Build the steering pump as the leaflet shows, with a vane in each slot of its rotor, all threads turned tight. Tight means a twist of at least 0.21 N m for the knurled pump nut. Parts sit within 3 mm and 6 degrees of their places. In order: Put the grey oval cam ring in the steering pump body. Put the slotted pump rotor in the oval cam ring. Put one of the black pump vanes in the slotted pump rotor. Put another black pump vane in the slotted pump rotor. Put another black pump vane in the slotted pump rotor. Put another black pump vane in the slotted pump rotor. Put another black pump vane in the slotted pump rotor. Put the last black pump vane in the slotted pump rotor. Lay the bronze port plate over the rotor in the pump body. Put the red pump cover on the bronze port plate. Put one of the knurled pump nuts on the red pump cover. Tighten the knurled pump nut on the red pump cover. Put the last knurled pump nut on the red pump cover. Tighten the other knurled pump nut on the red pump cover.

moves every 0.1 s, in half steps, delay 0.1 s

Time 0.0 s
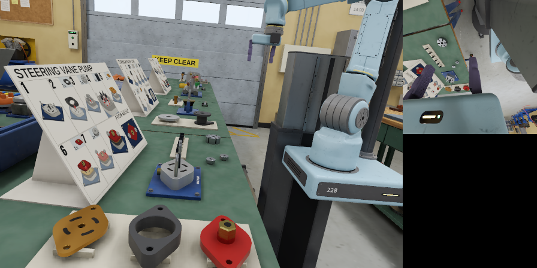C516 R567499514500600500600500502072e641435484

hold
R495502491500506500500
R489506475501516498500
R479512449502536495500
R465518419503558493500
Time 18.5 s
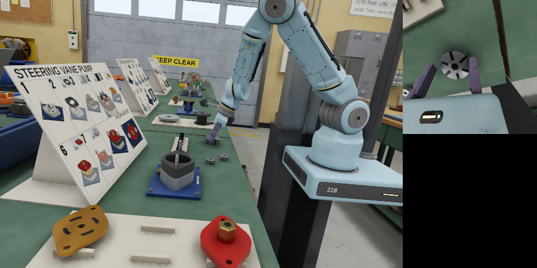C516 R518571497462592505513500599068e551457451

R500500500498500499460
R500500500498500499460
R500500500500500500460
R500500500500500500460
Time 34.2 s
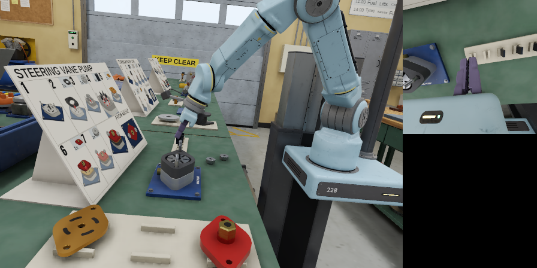C516 R488558444460592499498500600003e562459419

R493470381
R494476379
R494484388
R495488397
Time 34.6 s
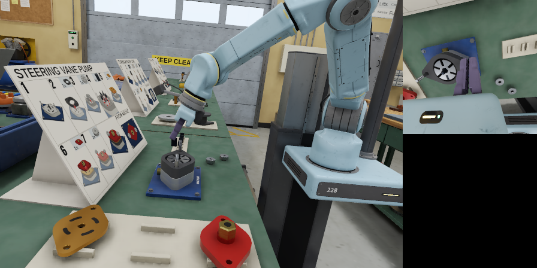C516 R487551415460592499499500600003e575465398

R496498429
R496508459500500500500
R497508481
hold
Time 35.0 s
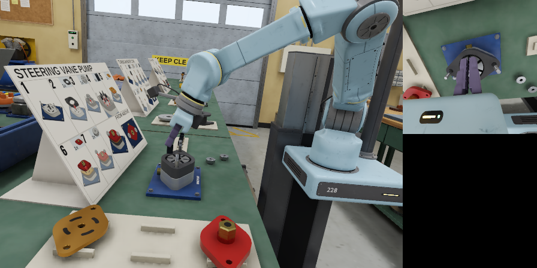C516 R486552404460592500500500600003e578470392

hold
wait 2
R499502502
R499506502
R500510500
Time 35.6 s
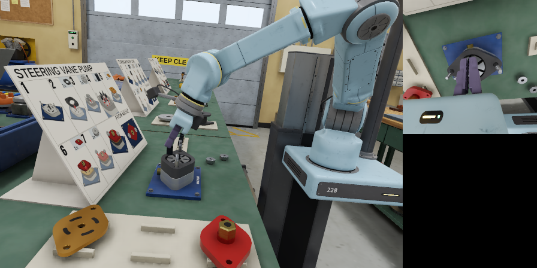C516 R486552404460592500499500600003e578470392

R500510500
R500510500
R500510500
R500510500
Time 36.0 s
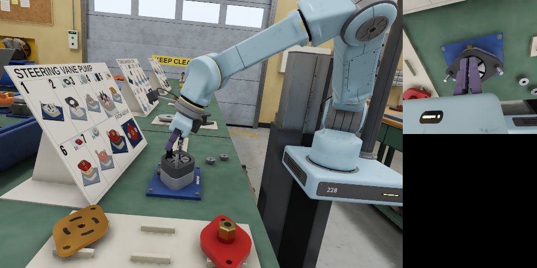C516 R486554404460592500499500600003e577471392

R499510502
R502512501
R502512501
R500510500
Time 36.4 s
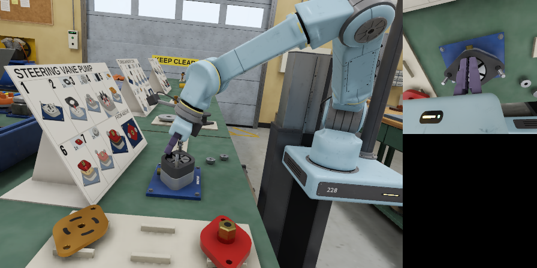C516 R486557404460592499500500600003e576472391

R500510500500498500510
R500506500500498500507
hold
hold
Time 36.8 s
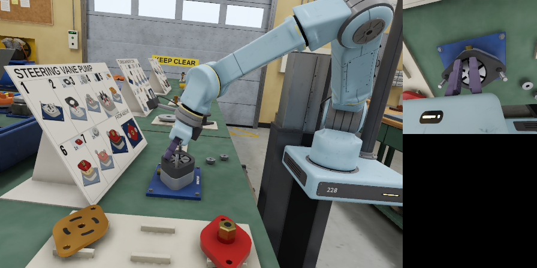C516 R486558404460592499499500600014e575472391

hold
hold
R501498503
R500494504
R499482506
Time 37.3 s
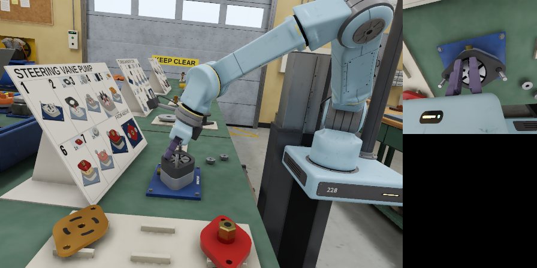C516 R486558405460592499499500600013e576472392

R501470513
R504472545
R504482580e485460550
R505492603e474456565
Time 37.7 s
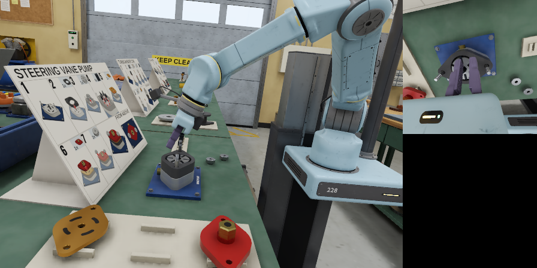C516 R487553414460592499499500600013e575466398

R508500612e469460571
R509510613e465468574
R509516615e460476576
R509522615e457482577
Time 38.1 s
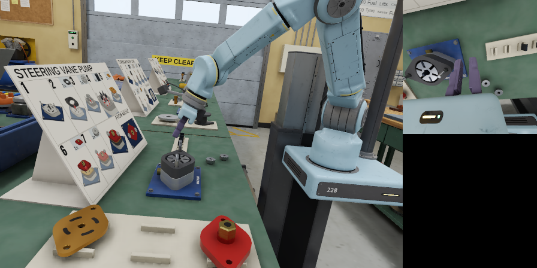C516 R488554436460592499498500600013e570460410

R508528612e455490578
R507530604e456496575
R506528590
R506526561
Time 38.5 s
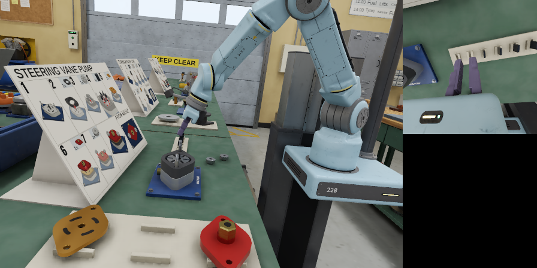C516 R490561462460592499498500600013e558457430

R503524534
R503514514
hold
hold
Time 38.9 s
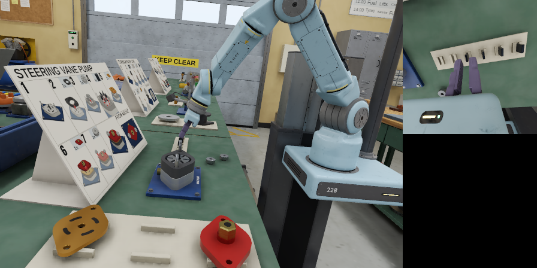C516 R490564466460592499498500600013e555458433

hold
R495510496
R491520492
R490522493
R495516496
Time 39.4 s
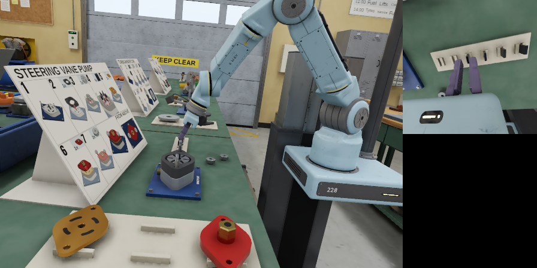C516 R489566465460592499498500600013e553460433

R499508497
hold
hold
R500500500500500500487
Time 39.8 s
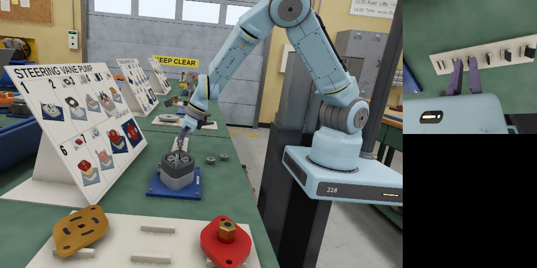C516 R489568465460592499498500600013e552462432

hold
hold
hold
hold
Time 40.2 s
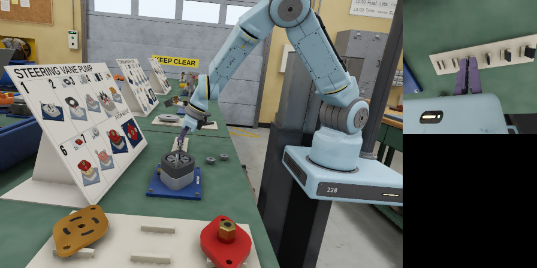C516 R489568465460592499498500600003e552462432

hold
R500482496
R499464487500496500500
R502450455500478500500
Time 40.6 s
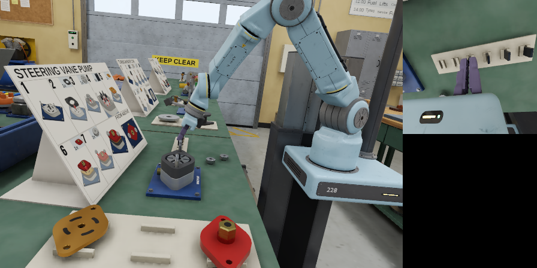C516 R489566464460592499498500600003e553461432

R504444425500460500500
R509440406500448500500
R510442393500444500500
R510450388500442500500
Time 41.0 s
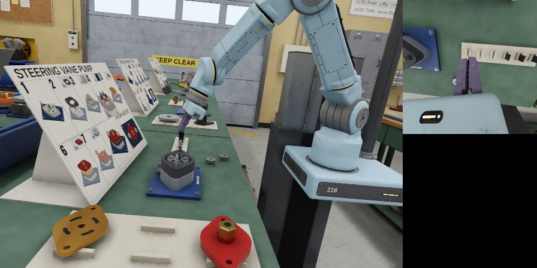C516 R491552444463592485462500593003e566452430

R512458383498440499500
R513468381499440497500
R512478383500440500500
R510502397500446500500
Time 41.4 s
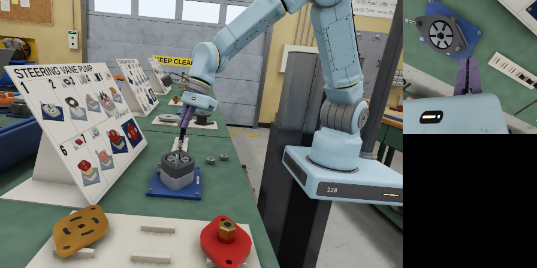C516 R493544418474592471425500566003e571449427

R508526421498458499500
R504538456498476499500
R502534486
R500520500
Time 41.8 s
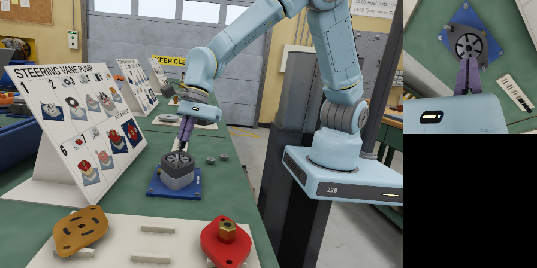C516 R495551407481592465413500549003e567453424

hold
R501502503
hold
R500500500
